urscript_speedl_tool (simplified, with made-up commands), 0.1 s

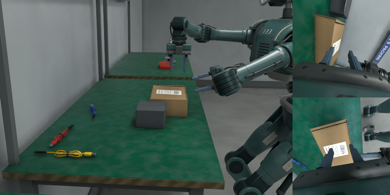R 149 269 1448, -1 100 1, 100 1 -9, 50. L 222 316 1347, -96 26 8, -26 -96 3, 45. Base. Camera 441, 0 27 96, 100 0 0

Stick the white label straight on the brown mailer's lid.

right: speedl(in_tool([0.000, 0.000, 0.000, 0.00, 0.00, 0.00]), a=5)
right: rq_move(139)
left: speedl(in_tool([-0.001, 0.099, -0.026, 0.00, 0.00, 0.00]), a=5)
left: rq_move(125)
set_base([0.000, 0.000, 0.00])
